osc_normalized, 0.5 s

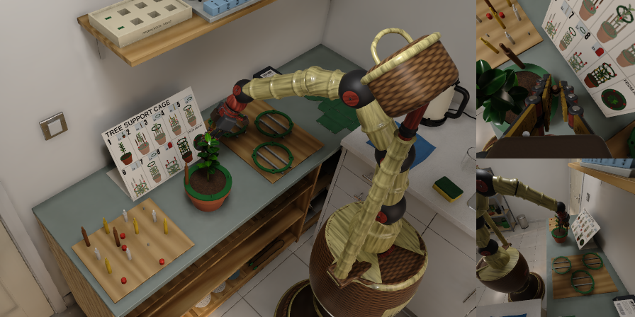R 603 364 229, 18 48 -86, 94 -33 1, 12. Camera -411 935 1463, 54 -39 -75, -53 -85 6

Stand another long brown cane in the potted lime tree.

[-0.016, -0.014, -0.020, 0.000, 0.000, 0.000, 1.00]
